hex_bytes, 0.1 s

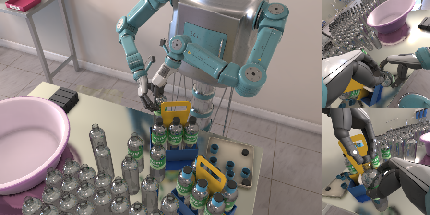R 10 851 882, 75 57 -33, -41 0 -91, 51, tips 15 14 124, 21 80 125, 5 81 125. L 11 768 874, 1 96 28, 60 -23 77, 20, tips 15 -29 124, 21 -64 125, 4 -66 125. Base. Camera 1003, 2 71 71, 100 -2 0

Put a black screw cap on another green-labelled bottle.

8008008008008008009EF80080080080080080080080080080880F8138787B5801F2A800800800800800800800800800800800800
